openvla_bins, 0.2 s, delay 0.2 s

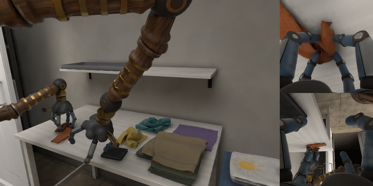R -226 236 851, -42 72 55, -91 -31 -29, 130, tips 0 -75 179, 75 0 179, 0 75 179, -75 0 179. L -502 219 1247, -2 95 31, -100 -3 5, 56, tips 0 37 179, 38 0 179, 0 -38 179, -38 0 179. Base. Camera 545, -3 -97 -25

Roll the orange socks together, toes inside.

128 128 128 128 128 128 170 128 128 128 128 128 128 128 128 128 128 128 128 127 123 129 129 126 129 78 128 128 128 128 128 128 128 128 128 128 128 128 128 128 128
